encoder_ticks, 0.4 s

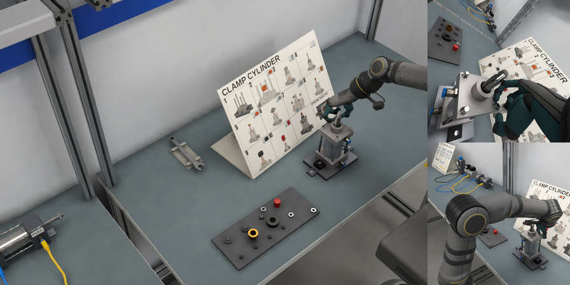R joints 30 7 27 106 34 47 -68, 489 52 136, 0 0 -100, 71 70 0, 5, tips 5 26 91, 24 51 92, 5 37 62. Torso joints 511. Base. Camera -191 990 1220, 56 -40 -72, -61 -79 -3
2394,2128,2354,3250,2429,2585,1280,5,5,26,91,24,51,92,5,37,62,511,0,0,2048

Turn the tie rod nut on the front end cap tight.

2393,2128,2354,3250,2429,2584,1280,0,10,34,89,20,43,91,5,37,62,511,0,0,2048
